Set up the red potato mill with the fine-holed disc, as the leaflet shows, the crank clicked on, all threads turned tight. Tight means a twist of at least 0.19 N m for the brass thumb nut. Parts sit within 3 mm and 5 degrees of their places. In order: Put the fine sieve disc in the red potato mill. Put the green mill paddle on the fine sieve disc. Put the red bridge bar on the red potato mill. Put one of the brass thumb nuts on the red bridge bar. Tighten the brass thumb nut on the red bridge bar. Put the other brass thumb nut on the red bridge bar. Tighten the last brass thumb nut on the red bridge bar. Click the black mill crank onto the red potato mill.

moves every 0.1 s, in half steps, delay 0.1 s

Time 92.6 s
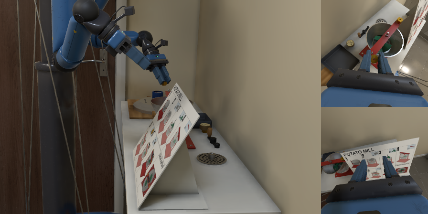C514 R491539544576564508510500401047e416546599 L506575657545571445422500437023e402529707

L500500502
hold
hold
L506502492
L512502484
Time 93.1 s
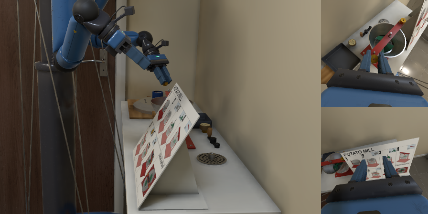C514 R491539544576564508510500401047e416546599 L507575658546571446423500436023e402529707

L514504482
L514504482
L512504482
L510506484498500500500
L504510492
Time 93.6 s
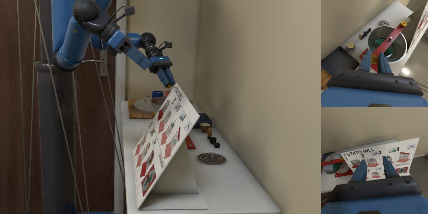C514 R491539544576564508510500401047e416546599 L511576653546571446423500436023e408532711

L500510498
L500512500
L500512500
L500508500
hold
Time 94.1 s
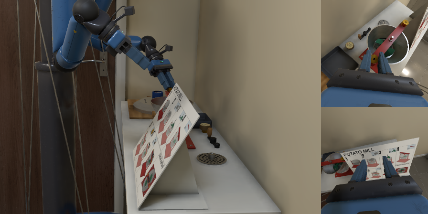C514 R491539544576564508510500401047e416546599 L511580652546570445423500436024e409533712

hold
L500500500500500502511
hold
hold
hold
L500500500
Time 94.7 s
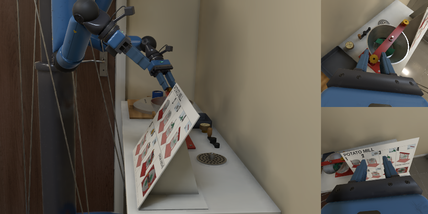C514 R491539544576564508510500401047e416546599 L511580652545570445423499436034e410533712

hold
L500500500506500504500
L498502500516500512500
L498504502526498521500
L500504504535498531500
L500506506541498537500
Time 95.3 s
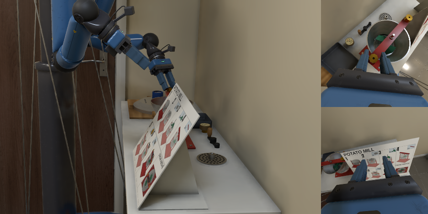C514 R491539544577564508510500401047e416546599 L511580653539580454424500435034e416536713

L498504506545496539500
L496504506543496537500
L494502506537498533500
L494500504527500527500
L496500504520500518500
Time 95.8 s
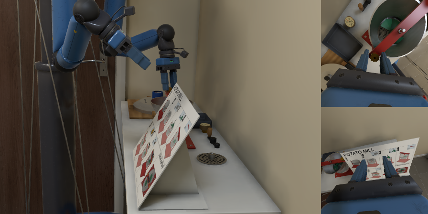C514 R491539544576564508510500401047e416546599 L510582654509599490426500433034e441545704

L498500504512500510485
L498498502506500504500
hold
hold
hold
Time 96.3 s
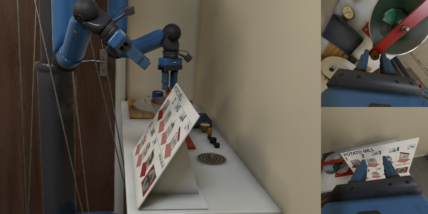C514 R491539544576564508510500401047e416546599 L509581655500600500426500433034e448546700

L502500500
hold
L502500500500500500494
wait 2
L502500500498546500500
L502500500498592500500
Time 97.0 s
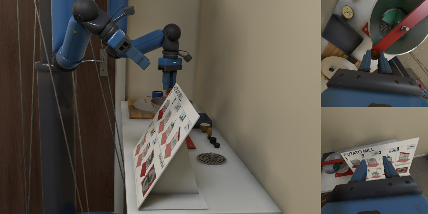C514 R491539544576564508510500401047e416546599 L509581655499600500423500436024e448546700

L502500500500608500500
L502500500498610500500
L502500500498612500500
L502500500500610500500
L502500500500610500500
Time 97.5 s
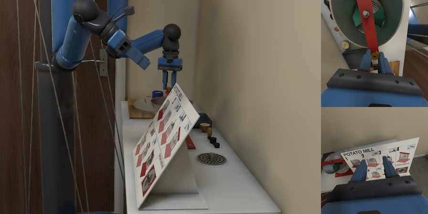C514 R491539544576564508510500401047e416546599 L509582655499600500406499533024e448546700

L502500500498610500500
L502500500498612500500
L502500500498612500500
L502500500498610500500
L502500500498608498500
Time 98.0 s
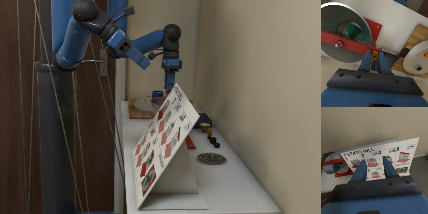C514 R491539544576564508510500401047e416546599 L509582655499600500482500598024e448546700

L502500500498610498500
L502500500498610500500
L502500500500610500500
L502500500498610500500
L502500500498610500500
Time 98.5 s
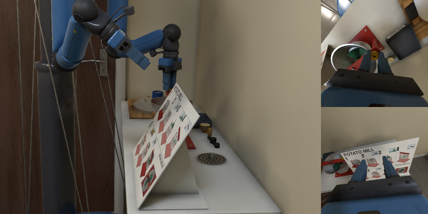C514 R491539544576564508510500401047e416546599 L509582655499600500576500565024e448546700

L502500500500610500500
L502500502500610500500
L502500502498608500500
L502500502498610500500
L502500500498610498500
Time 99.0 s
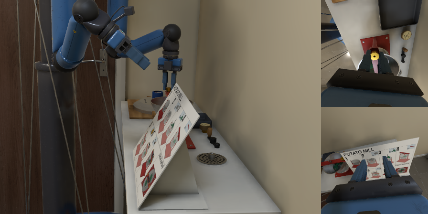C514 R491539544576564508510500401047e416546599 L509582655499600500594501467024e448546700

L502500500500610498500
L502500500500610500500
L502500500498608500500
L502500500498608498500
L502500500498610498500
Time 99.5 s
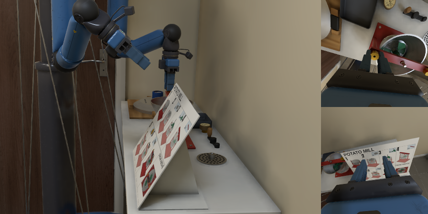C514 R491539544576564508510500401047e416546599 L509582655499600500519500402024e448546700

L502500500498602500510
L502500500498564500509
hold
hold
L502500500500500500500
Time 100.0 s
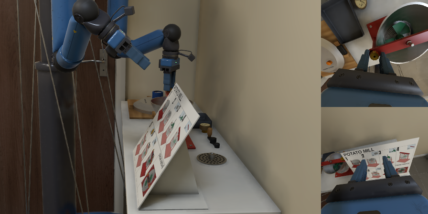C514 R491539544576564508510500401047e416546599 L509582655499600500460500408033e448546700

hold
L498500500500492500500
L498500500500452500500
L500500500500410500500
L500500500500392500500
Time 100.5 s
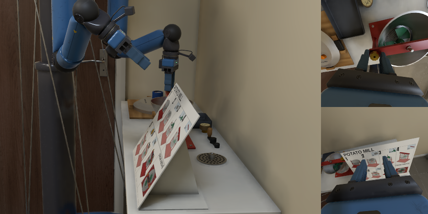C514 R491539544576564508510500401047e416546599 L509582655499600500484500401033e448546700

L500498500500388500500
L500498500500388500500
L500500502500388500500
L500500502502388500500
L498500500502388500500
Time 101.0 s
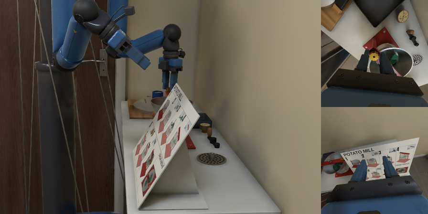C514 R491539544576564508510500401047e416546599 L510582655500600500579500438033e448545700

L498500498500388500500
L500500500500388500500
L500498500500388500500
L500498500500388500500
L500500500500388502500
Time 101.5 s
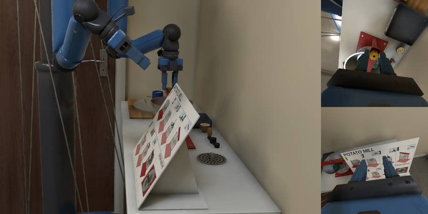C514 R491539544576564508510500401047e416546599 L510582655500600500592500540033e448545700

L500500500500388502500
L500500500500388500500
L500500500500388500500
L500500500500388500500
L500498500500388500500
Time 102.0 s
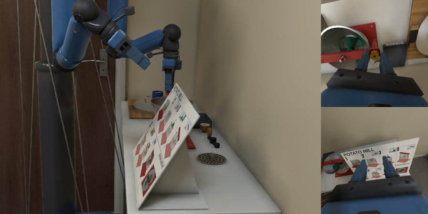C514 R491539544576564508510500401047e416546599 L510582655500600500509500600033e448546700

L500498500500388500500
L500500502500388500500
L500500502500388500500
L498500500500396502487
L498500500500436502500
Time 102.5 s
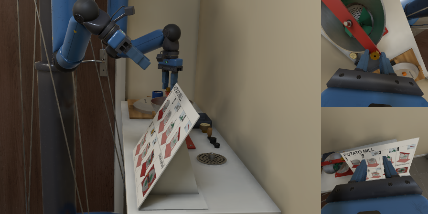C514 R491539544576564508510500401047e416546599 L510582655500600500417500556033e447545700

L500500500500478500500
hold
L502498500500508500500
L502500500500548500494
L502500500500590498500
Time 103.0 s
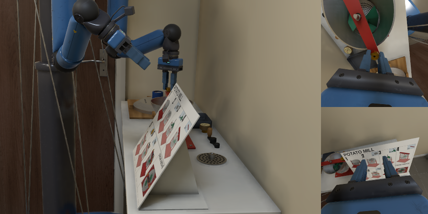C514 R491539544576564508510500401047e416546599 L509582655499600500411499546024e448546700

L502500500500610498500
L500500500500612500500
L500500500498612500500
L500500500498612500500
L500500500498612500500
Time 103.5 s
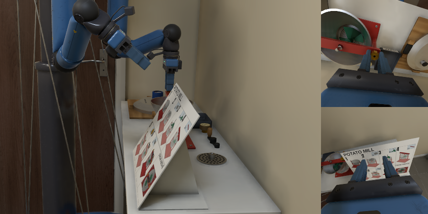C514 R491539544576564508510500401047e416546599 L509582655499600500494500600024e448546700

L500500500498612500500
L500500500498612500500
L500500502498614500500
L500500502500612500500
L502500502500612500500
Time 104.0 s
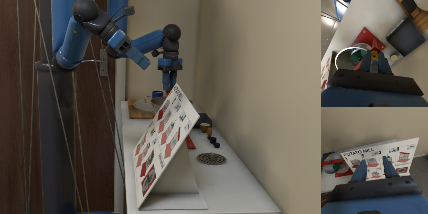C514 R491539544576564508510500401047e416546599 L509582655500600500585500553024e448546700

L502500502500612500500
L502500502500612500500
L502500502500612500500
L502500502498612500500
L502500502498612500500
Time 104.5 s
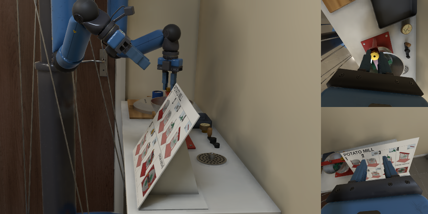C514 R491539544577564508510500401047e416546599 L509582655499600500587500451024e448546700

L502500502500612498500
L502500502500612498500
L502500502498612498500
L502500500498612500500
L502498500500604500500
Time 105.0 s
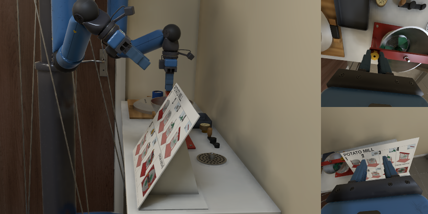C514 R491539544576564508510500401047e416546599 L509582655500600500499500400024e448545700

L502498500500564500500
L502498500498522500500
hold
hold
L502498500500500500510
L502498500500500500509
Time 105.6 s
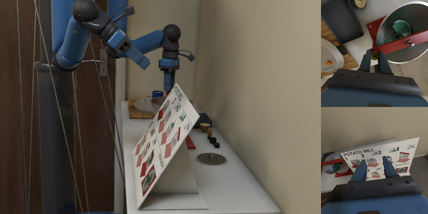C514 R491539544576564508510500401047e416546599 L509582655499600500460500408024e448546700

hold
hold
hold
L502500500
L500500500500492500500
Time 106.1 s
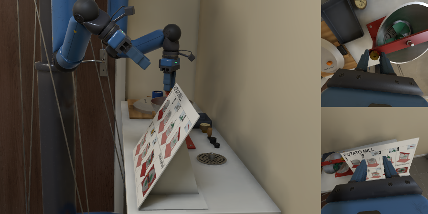C514 R491539544576564508510500401047e416546599 L509582655499600500460500408033e448546700

L500500500500452500500
L500500500500410500500
L500500500500392500500
L498500500500388500500
L498498500502388500500
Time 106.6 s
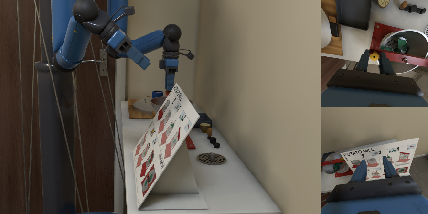C514 R491539544576564508510500401047e416546599 L510582655500600499526500403033e448546700

L500498502502388500500
L500500500500388500500
L500500500500388500500
L500500500500388500500
L500500500500388500500
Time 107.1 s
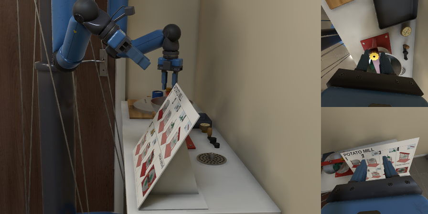C514 R491539544576564508510500401047e416546599 L510582655500600500597500477033e448545700

L500500500500388500500
L500498500500388502500
L500498500500388502500
L500500500500388500500
L500500500500388500500
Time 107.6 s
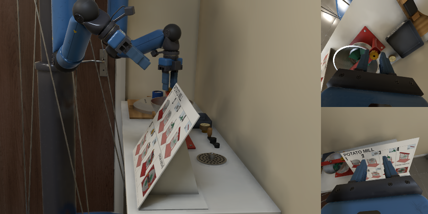C514 R491539544576564508510500401047e416546599 L510582655500600500567501574033e448546700

L498500500500388500500
L500500500500388500500
L500500500500388500500
L500498500500388502500
L500498500500388502500
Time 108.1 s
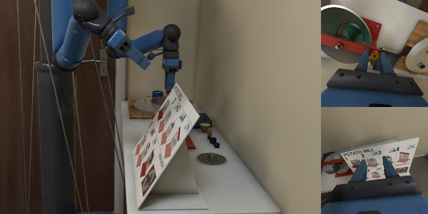C514 R491539544576564508510500401047e416546599 L510582655500600500467500595033e448545700

L500500500500388500500
L500500500502396500487
L500500502500436500500
L500500500500478500500
L498498500500496500500
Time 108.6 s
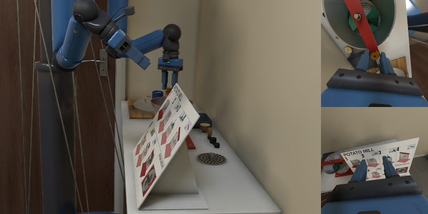C514 R491539544576564508510500401047e416546599 L510582655500600500409500541027e448546700

hold
hold
L500498498500508500494
L500498498500548500500
L500498498500590500500
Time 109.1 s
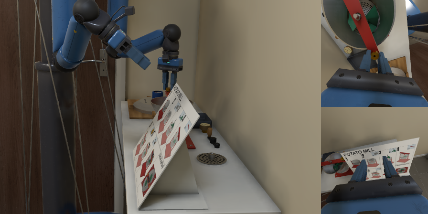C514 R491539544576564508510500401047e416546599 L509582655500600500411500546024e448546700

L500498500498608500500
L500498500498612500500
L500498500500612500500
L500498500500612500500
L500498500498612500500
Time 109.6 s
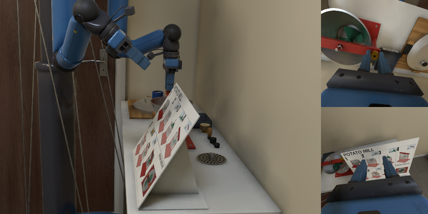C514 R491539544576564508510500401047e416546599 L510582655499600500494500600024e448546700

L500498500498612500500
L500498500498612500500
L500498502498612500500
L500498502498614500500
L500498502500612500500
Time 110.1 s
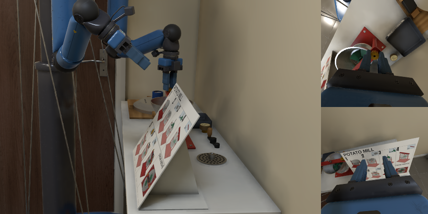C514 R491539544576564508510500401047e416546599 L509582654499600500585501553024e448546700

L500498502500612500500
L502498502500612500500
L502498502500612500500
L502498502498612500500
L502498502498612500500
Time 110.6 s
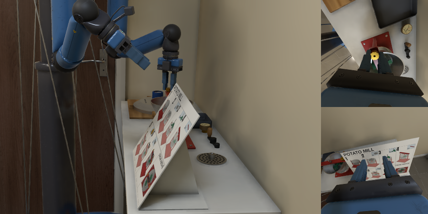C514 R491539544577564508510500401047e416546599 L509582654499600500587501451024e448546700

L502498502498612498500
L504498502498612498500
L504498502500612498500
L504498502500612498500
L504498500498604498510
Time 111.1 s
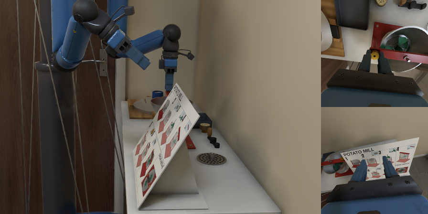C514 R491539544577564508510500401047e416546599 L509582655499600500498500400024e448546700

L504498500498564498509
L504498500498522500500
L502500500500504500500
L500500500500492500500
L498500500500452500500
